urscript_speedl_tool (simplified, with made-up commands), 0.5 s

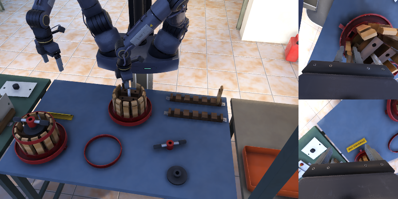R -445 683 923, 0 100 0, 80 0 -60, 100. L -114 819 917, -1 100 1, 36 1 -93, 26. Base. Camera 931, 0 70 71, 100 0 0

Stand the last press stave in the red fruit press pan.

right: speedl(in_tool([0.000, 0.000, 0.000, 0.00, 0.00, 0.00]), a=5)
right: rq_move(22)
left: speedl(in_tool([0.000, -0.001, -0.038, 0.00, 0.00, 0.00]), a=5)
left: rq_move(194)
set_base([0.000, 0.000, 0.000])
